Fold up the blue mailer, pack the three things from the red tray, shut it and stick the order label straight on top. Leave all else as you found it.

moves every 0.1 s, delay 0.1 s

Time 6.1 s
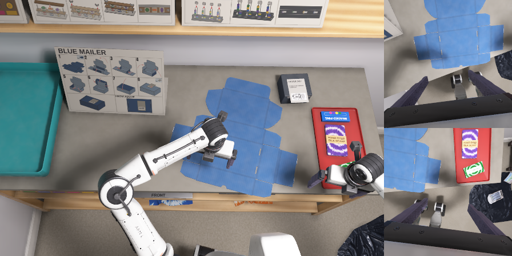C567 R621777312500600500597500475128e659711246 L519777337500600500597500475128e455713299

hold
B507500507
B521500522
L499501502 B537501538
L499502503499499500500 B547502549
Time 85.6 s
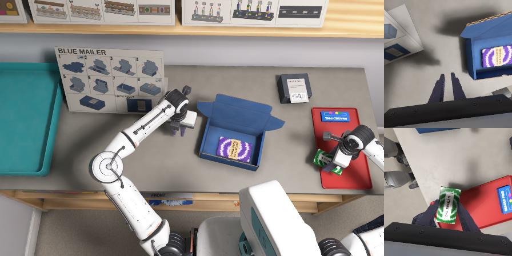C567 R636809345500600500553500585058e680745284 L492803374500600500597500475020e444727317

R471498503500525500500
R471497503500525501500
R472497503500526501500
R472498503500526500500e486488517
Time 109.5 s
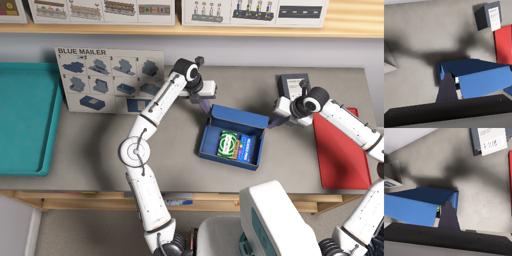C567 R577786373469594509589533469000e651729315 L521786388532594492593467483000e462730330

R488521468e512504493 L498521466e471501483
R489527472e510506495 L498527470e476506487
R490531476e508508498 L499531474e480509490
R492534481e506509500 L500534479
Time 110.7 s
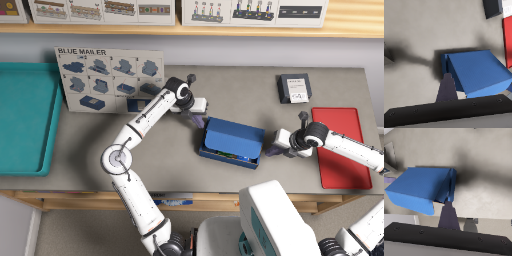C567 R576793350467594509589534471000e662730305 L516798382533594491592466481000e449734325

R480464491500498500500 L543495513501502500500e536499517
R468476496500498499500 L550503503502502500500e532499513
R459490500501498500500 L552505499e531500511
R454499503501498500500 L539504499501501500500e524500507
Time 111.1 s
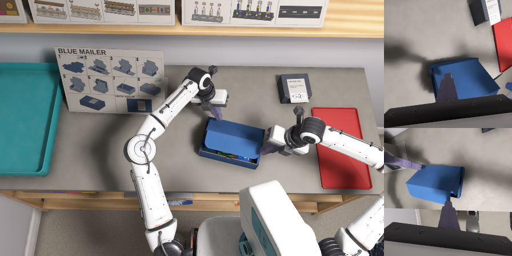C567 R563779347467594509591534474000e652721308 L538797386533594491591466477000e469733333

R454502505501498500500 L517502499
R465502503 L503500500
R484501501
hold
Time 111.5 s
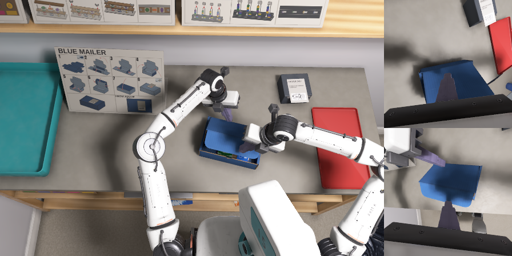C567 R548780349468594509591533476000e641718315 L543797386533594491591466476000e473733334

R501500500500500501500
hold
hold
R500508499 L498506494
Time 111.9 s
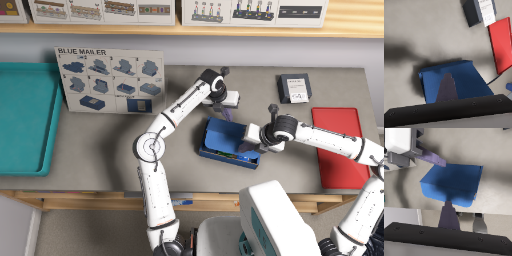C567 R549780349467594509591534476000e640718315 L543797386533594491591466476000e472733334

R499516497 L497511490
R498519496 L497509493
R499518497e501503501
R500521499e501504502 L500502498
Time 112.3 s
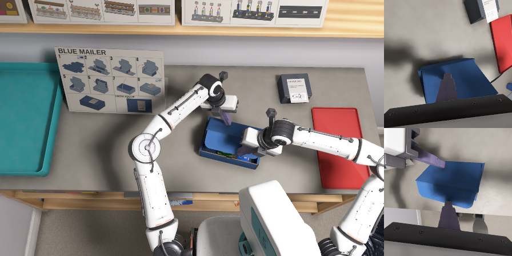C567 R548786347467594509591534476000e641720316 L542800383533594492591466476000e469733334

R501523502e501507505 L500502497
R502523506e500509506 L499503497
R502521509e500510506 L499504497
R502521509e499509506 L499506496
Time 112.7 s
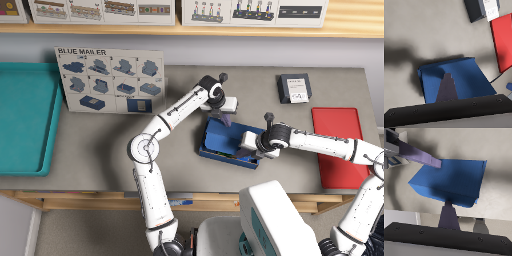C567 R548796349467594509591534476000e641723317 L542801382533594492591466476000e468733333

R501520506 L498508495
R501519502 L498511494
R500516498 L498512495
R499514496 L499513496
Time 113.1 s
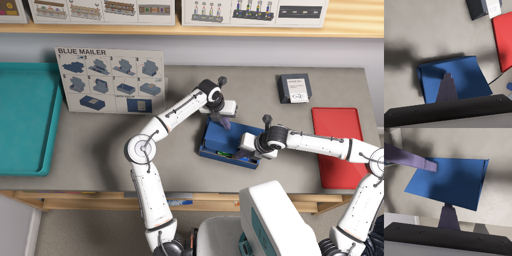C567 R549804350467594508591534476000e641726320 L541804380533594492591466476000e466734333

R498511494 L499513497
R497505490 L499512498
R498498486 L499510498
R506493485 L499510498
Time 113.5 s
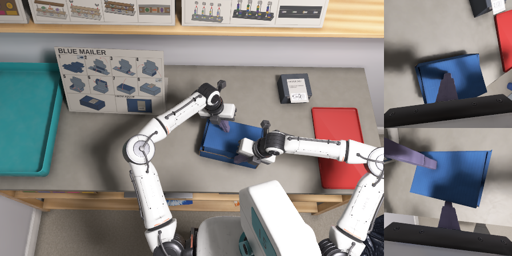C567 R548808347467594509591534476000e640727321 L541808379533594491591466476000e465735333

R516490486e517493487 L499511497
R521489486e521494484 L498511496
R519489487e520496485 L498511496
R511493492 L499508497
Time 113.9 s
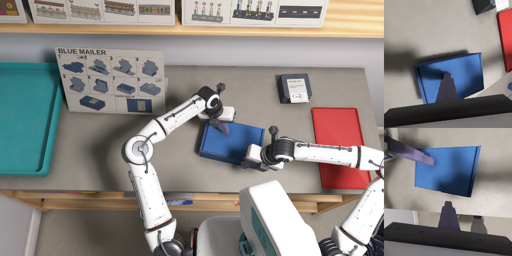C567 R554804340467594509591534476000e646724315 L540811378533594492591466476000e463737333

hold
hold
hold
R514501516506491493500 L499495498e502494499
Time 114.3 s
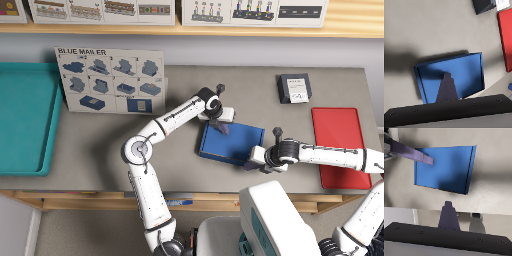C567 R556802339467594509591534476000e649724313 L540812378533594492591466476000e463737333

R527501533513481485500 L499487499498498500510
R532500539515477482500 L498485501494489500507
R532500539515478482500 L495490501489479500509
R532499539516478482500e496494498 L494493501487474500500
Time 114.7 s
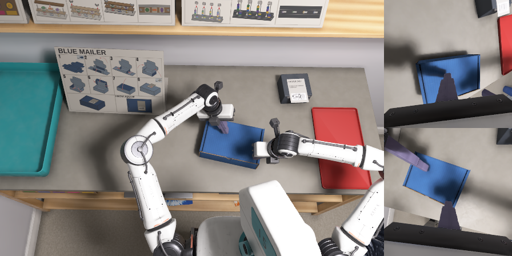C567 R569803353486597520599512510000e648723314 L539807378534593489593465494010e463735332

R531499539516478482500e498494497 L493493501487473500500
R530498539516478482500e500496498 L493493500487474499505e496495497
R530498540516478482500e503498497 L494493501487474499507e494498497
R530498540516478482500e505500496 L494493501487473500500e491505499
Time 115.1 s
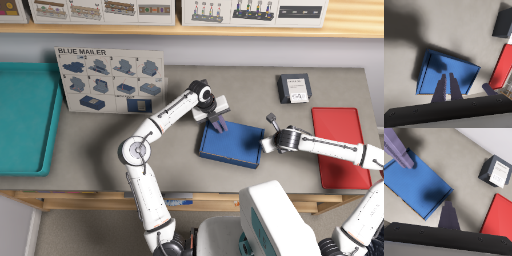C567 R581802368501593537591484539000e647722313 L536804378539591486589467533015e462733331

R530498539515478482500e508501495 L494494501486473500504e490508499
R529497539515477482500e511503495 L494494501486474500500
R527497538516477483500e513505494 L494494501487474500504
R527499535516478483500e519514494 L494493501487474500500e490502495
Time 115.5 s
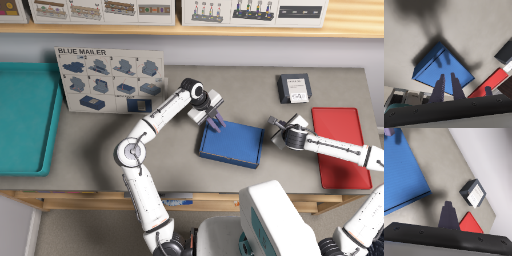C567 R595801385508581558565451559000e651722311 L534802378544588484568479571023e458735330

R527499533516478483529e526524493 L494493502487474499504e487509496
R530502533516477483500e533534490 L494494502487473499500e488506495
R533504532516477483540e537540484 L494495501487475500500
R535506528516478483540e536541479 L497496501492485500500
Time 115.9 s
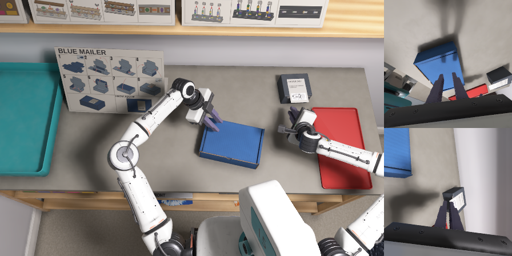C567 R608801399504564577527425561019e661732307 L531799379550585486534495594027e453737328

R533507524515480484526e531537477
R521505514510487490500e518521484
Re507507493
L499500500500500500500
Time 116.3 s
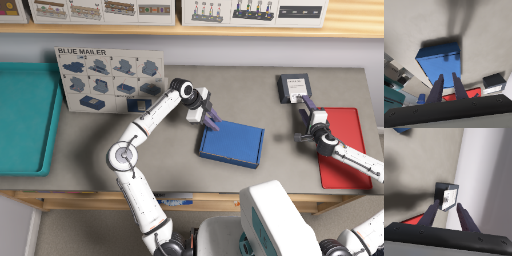C567 R620804407496550586497413550056e673746299 L531798380551585487526500597027e452736328

hold
R500501501
R499505509
R499510518
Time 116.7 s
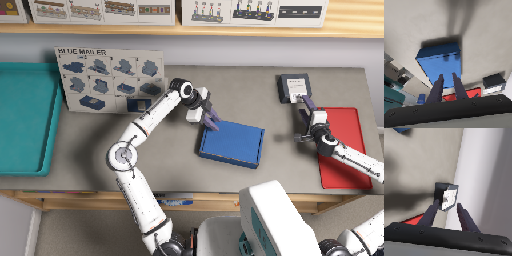C567 R619804407496550587498413550056e673746299 L531798380551585487525500597027e452736328

R499513521
R499512519
R499507512
hold
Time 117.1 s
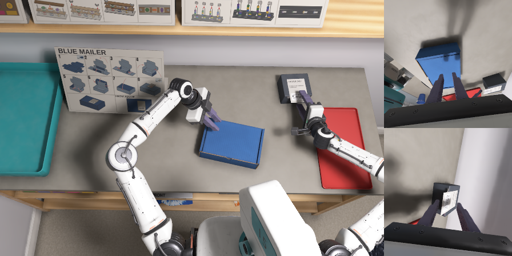C567 R619809416496550586498413550056e669748305 L530798380551585487525500597027e452736328

hold
R500500499500500500460
R500500500500501500460
R500500500500501500460
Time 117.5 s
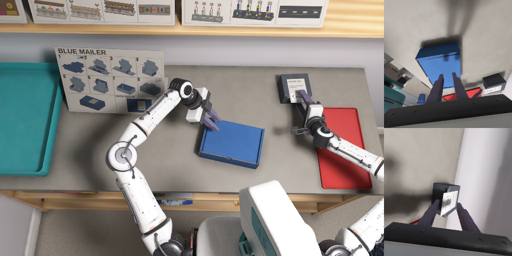C567 R619809416496550587498413550052e669748305 L531798380551585487526500597027e452736328

R500500500500500500460
hold
hold
hold
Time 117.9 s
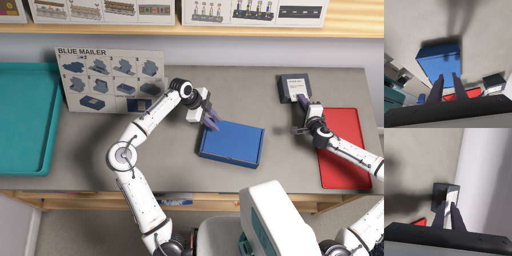C567 R619809416496550587498413550016e669749306 L531798380551585487526500597027e452736328

hold
hold
hold
R501488495495500500500
R502474490489500499500e500476493
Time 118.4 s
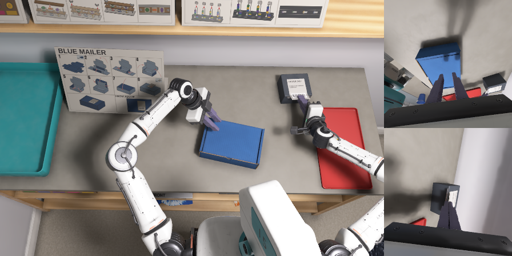C567 R619807416496552585498415552000e668746305 L531798380551585486526500597027e452736328

R502463489485501498500e498476494
R501461492482501498500e494482500
R493461489481500499500
R484463481481501500500
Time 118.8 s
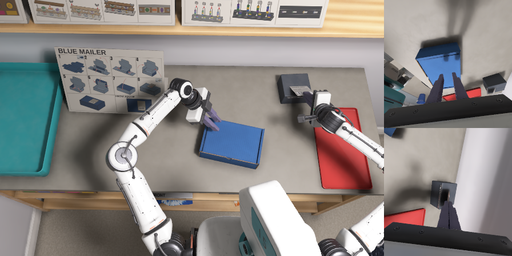C567 R620793412498569572498427569000e668740304 L531798380551585487526500597027e452736328

R475473472487504500500
R468487465493506500500
R465497461497507500500
R464499460499507500500e486482502
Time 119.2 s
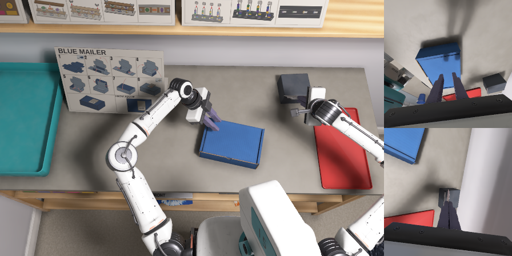C567 R608783399501580560503440580000e661730306 L530798380551585487526500597027e452736328

R464500460499507500500
R464500461498507500500
R464500461498507500500
R463500461498507500500
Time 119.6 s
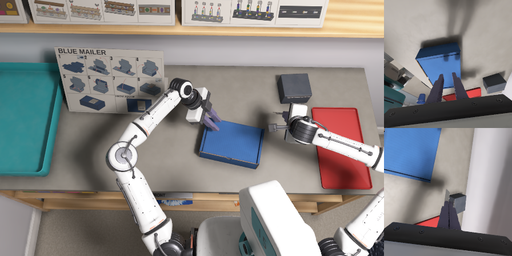C567 R591783383508581559511441580000e654723308 L531798380551585487526500597027e452736328

R461500466498506500500e464481510
R458502473498505500500e458482511
R457503484499504500500e457489512
R459504495e459496513
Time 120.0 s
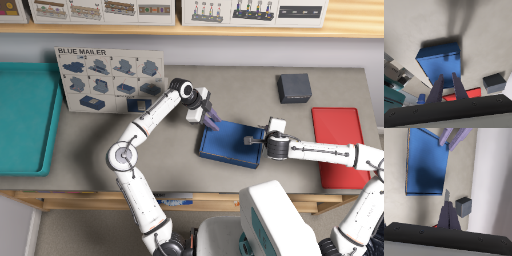C567 R573783370513582556518442580000e639715313 L531798380551585487526500597027e452736328

R460505502e462500512 L500500500
R460505506e463502511
R460506508e463504509
R461505508e463506507
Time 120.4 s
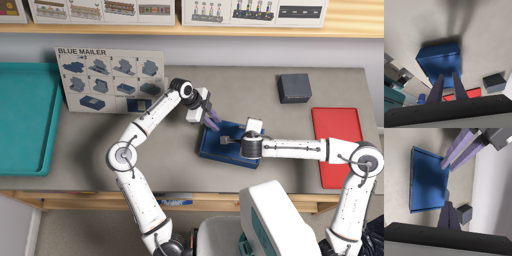C567 R556785371514582556519443580000e621714319 L530798380551585487526500597027e452736328

R473503506e475505504
R489502502
hold
R501500500500499501500
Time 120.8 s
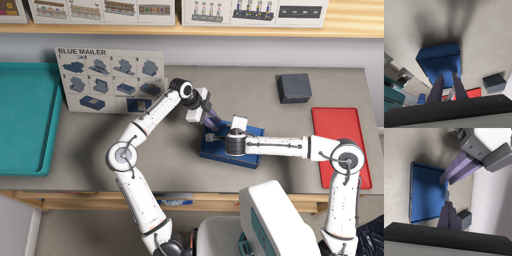C567 R547787373514582556519443580000e610716321 L530798380551585487526500597027e452736327

hold
hold
R499505499
R499513498500501500500
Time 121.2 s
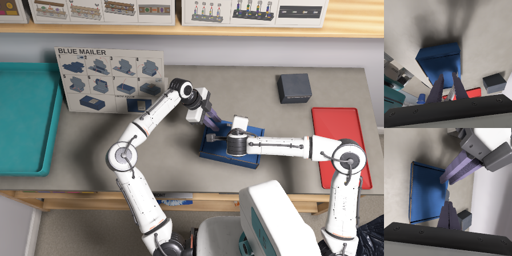C567 R547787373513582556519443580000e610716321 L530798380551585487526500597027e452736327

R499516494
R498513490
R497513486
R497514485
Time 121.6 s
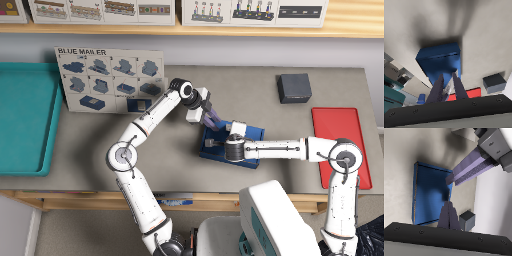C567 R546793370513582556519443580000e609718323 L530798380551585487526500597027e452736327

R497516486 L509505498
R497517488 L521512495500499500500
R498518490e493502501 L528516494500498500500
R499519491 L529517493
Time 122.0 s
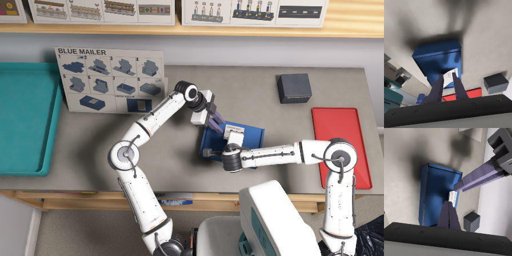C567 R544800365513582556519443580000e607719324 L536801378551585487525500597027e453737328

R499517494 L527516493500499500500
R499515496 L526515495
R499509498 L519514497
R500504499 L509513498
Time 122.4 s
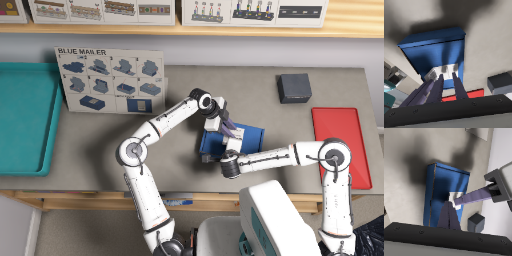C567 R544807362513582556519443580000e604722325 L548809375551585487524500597027e460739332

L502511499
L500510500
L500510500
hold
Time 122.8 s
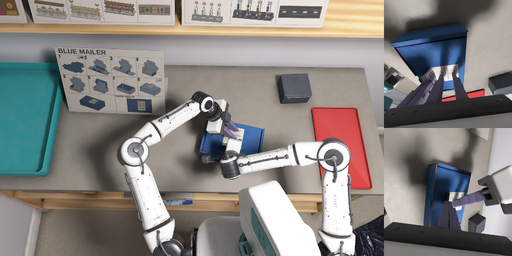C567 R544808362513582556519443580000e604722325 L549811375552584488523499597026e460740333

hold
R500499500500500500522
hold
hold
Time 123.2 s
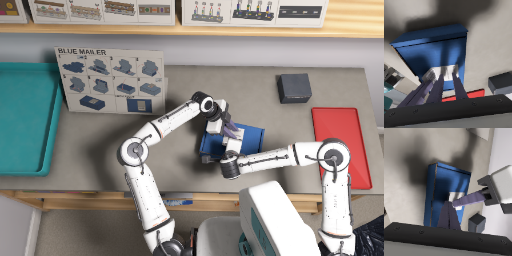C567 R544808362513582556519443580009e604722325 L549811375552584488523499597026e459740332

hold
hold
hold
R500499500
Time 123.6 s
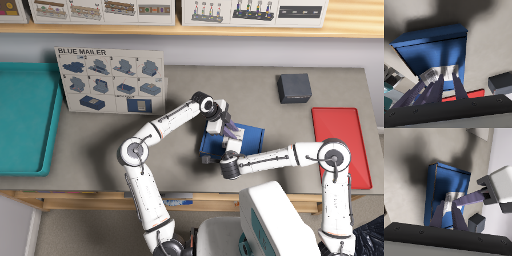C567 R544807362513582556519443580022e604722325 L549811375552584489523499597026e459740332

R499493496
R498487492
R498484490
R499489494500500500485
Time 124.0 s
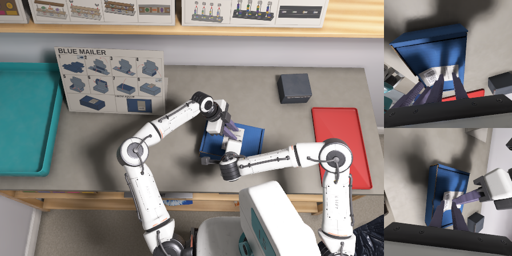C567 R543803359513582556519443580022e604720324 L549811375552584489523499597026e459740332

R502505509
R504519519
R503522514
R500518505e496506503
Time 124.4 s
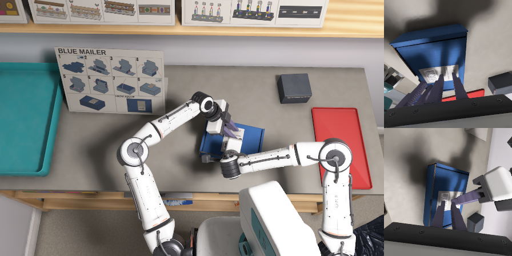C567 R544806362514582556519443580008e604721325 L549811375552584489523499597026e459740332

R500515501 Le504500502
R500512500
R500508500
hold
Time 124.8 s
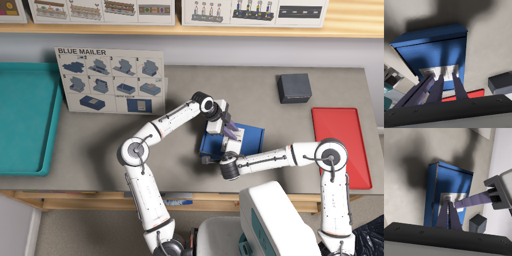C567 R544811363514581557519442579004e603723326 L549811375552584489523498597027e460739332

hold
R500497501 L500500499
R503488499498500500517 L497489500499500501515
R516479493 L483477503499500501500
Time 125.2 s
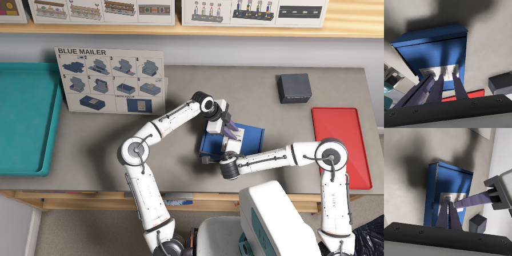C567 R545809363513582556519443580005e604723325 L549809375552585488523499597027e460738332

R530475484500500500533 L468469506500500500529
R536476481 L461469508e482490487
R537478481500500500532e537481484 L460470508499500500526
R538478481 L460470508
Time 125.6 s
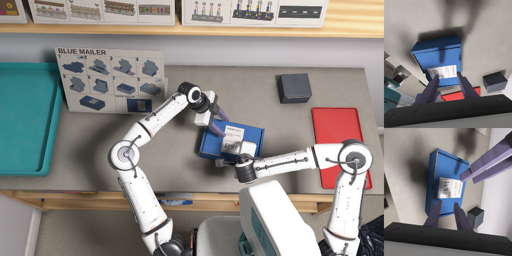C567 R558799355513582556519443580054e619715320 L533796379552585488523500597070e452734327

R538477481500500499517 L463472507
R537477481 L477483504
R535480481 L492494501
R522488488
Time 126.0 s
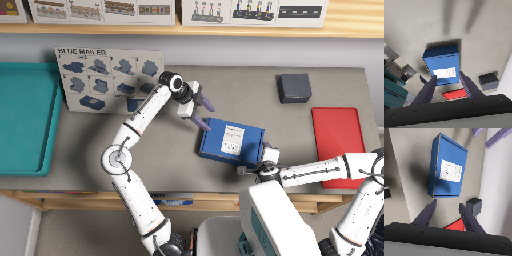C567 R574789346513582556519442579071e637711310 L523788381552585488523500597070e449733325

R508496496
hold
hold
hold
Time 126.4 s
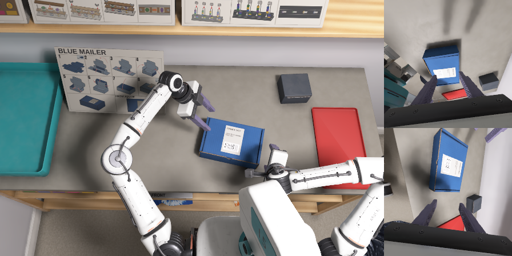C567 R576788345513582556519442580071e639710309 L523788381552585488523500597070e449733325

hold
hold
hold
hold
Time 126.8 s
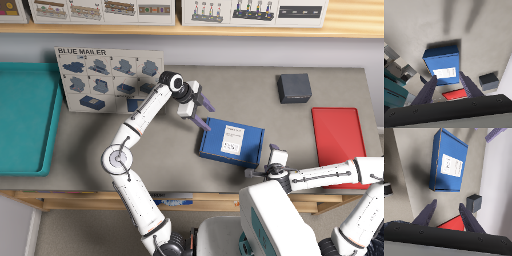C567 R576788345513582556519442580071e639710309 L523788381552585488523500597070e449733325

hold
hold
hold
hold
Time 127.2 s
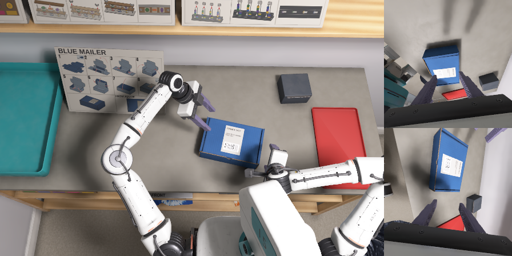C567 R576788345513582556519442580071e639710309 L523788381552585488523500597070e449733325

done
